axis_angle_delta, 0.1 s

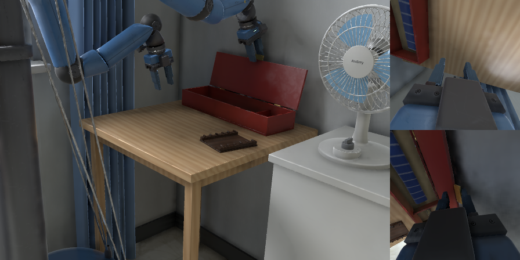R 808 -46 984, 42 -3 -91, 90 -7 42, 32. L 504 137 880, 25 -1 -97, -96 7 -25, 47. Base. Camera -483 -1065 1226, 66 68 -32, 73 -68 3

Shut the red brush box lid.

right position: -2.3 0.2 0.1; rotation: -0.19 -0.97 0.17 1.8; gripper: 3.2
left position: 0.0 0.0 0.0; rotation: -0.72 0.69 0.08 0.1
base: 0.0 0.0 0.0
